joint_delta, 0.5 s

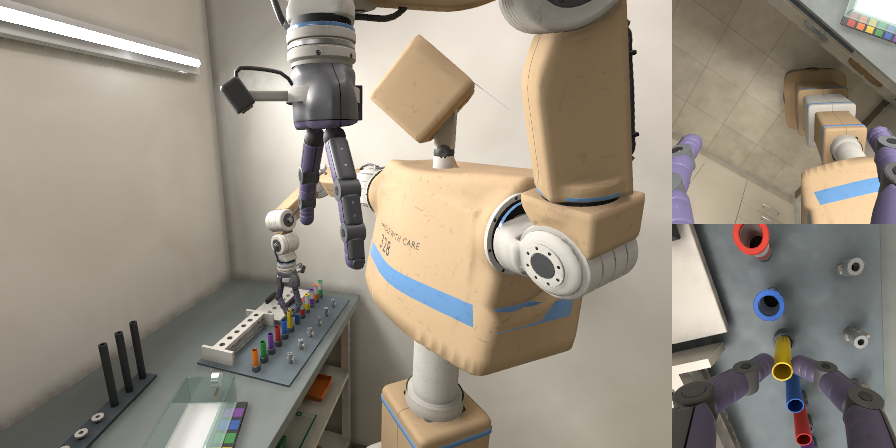R joints 95 82 -128 114 -60 -11 -7, 230 -476 80, -1 1 -100, -58 81 2, 11, tips 0 -15 146, 0 13 147. L joints 167 5 -147 82 -85 78 -143, 328 243 554, 0 0 -100, 0 -100 0, 126, tips 0 75 146, 0 -74 147. Torso joints 648. Base. Camera 430 564 646, -32 -91 -25, -94 33 -1

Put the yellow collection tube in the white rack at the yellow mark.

R572447585473365586549489t500516494i500477489 L498499498498501500499500 B500500500
